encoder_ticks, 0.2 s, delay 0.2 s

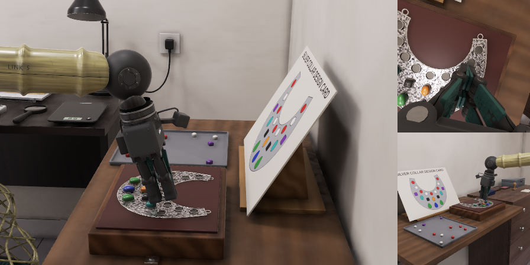R joints 122 55 56 88 -76 -70 18, 855 -431 925, 25 4 -97, 17 -99 0, 0. Torso joints 484. Base. Camera 1123 -1292 1380, -21 91 -35, 97 23 1
3439,2669,2683,3051,1180,1249,2258,0,484,0,0,2048

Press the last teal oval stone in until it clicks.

3446,2664,2689,3051,1188,1239,2249,0,483,0,0,2048
